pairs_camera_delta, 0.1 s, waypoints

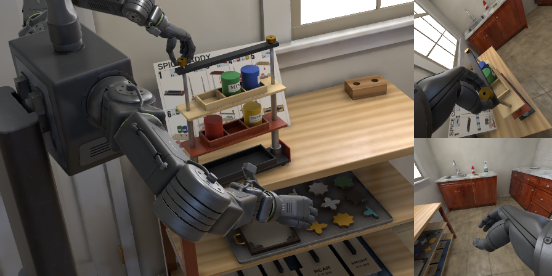R 192 153 1497, 16 22 96, 99 0 -16, 24, tips 13 21 104, 18 58 106, 3 58 105, -11 58 103, -23 60 91. L -69 -212 1888, 8 85 52, -90 29 -34, 22, tips 13 -22 104, 18 -58 105, 3 -57 104, -11 -53 102, -23 -56 92. Base. Camera 1234, -9 -85 -52

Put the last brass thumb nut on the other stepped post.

R: position x=+0 y=+0 z=+0 | L: position x=+2 y=-1 z=+2 rotation rx=+0.3 ry=+0.2 rz=-0.4 grip=-15 thumb thumb_x=+4 thumb_y=-19 thumb_z=-6 index index_x=-1 index_y=+13 index_z=-4 middle middle_x=+0 middle_y=+5 middle_z=-2 | base forward=+0 left=+0 turn_left=+0.0
